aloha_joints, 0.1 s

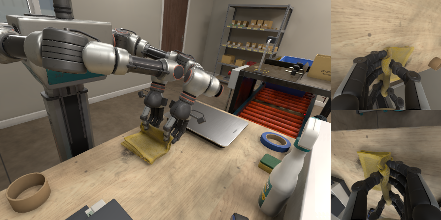R joints 95 -13 -105 66 -88 95 163, 491 91 56, 9 -34 -94, -6 94 -35, 7, tips 0 -12 145, 23 10 146, 0 13 148, -23 9 146. L joints 74 33 -77 77 -82 78 -48, 596 98 57, -8 -42 -90, 5 -91 42, 9, tips 0 13 146, 23 -7 146, 0 -13 147, -23 -8 147. Torso joints 711. Camera 912 -320 445, -56 68 -46, 74 67 8
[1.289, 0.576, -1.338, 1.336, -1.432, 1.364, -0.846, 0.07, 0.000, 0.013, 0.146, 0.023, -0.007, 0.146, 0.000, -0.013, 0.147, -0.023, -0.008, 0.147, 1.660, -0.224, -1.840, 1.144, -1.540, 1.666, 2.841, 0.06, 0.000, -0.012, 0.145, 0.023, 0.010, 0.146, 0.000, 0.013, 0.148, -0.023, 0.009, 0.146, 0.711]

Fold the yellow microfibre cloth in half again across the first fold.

[1.365, 0.510, -1.371, 1.312, -1.463, 1.440, -0.768, 0.00, 0.000, 0.010, 0.144, 0.023, -0.008, 0.146, 0.000, -0.010, 0.146, -0.023, -0.006, 0.146, 1.677, -0.074, -1.770, 1.311, -1.531, 1.573, 2.882, 0.00, 0.000, -0.004, 0.142, 0.023, 0.010, 0.145, 0.000, 0.006, 0.145, -0.023, 0.006, 0.145, 0.711]
